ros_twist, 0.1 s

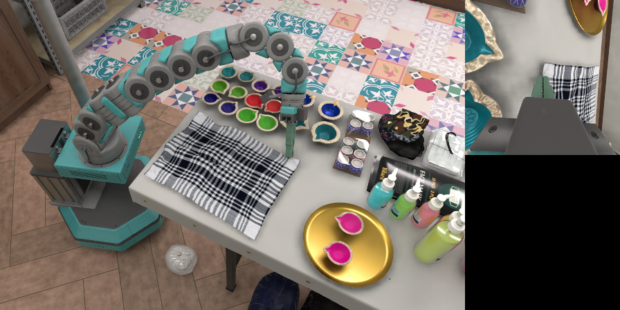R 723 -111 20, 7 -59 -80, -40 -76 52, 1. Camera 642 -753 856, -8 59 -80, 99 14 0

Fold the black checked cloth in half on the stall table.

twist: {linear: {x: -0.001, y: -0.002, z: 0.015}, angular: {x: 0.00, y: 0.00, z: 0.00}}
gripper: {position: 0.014}
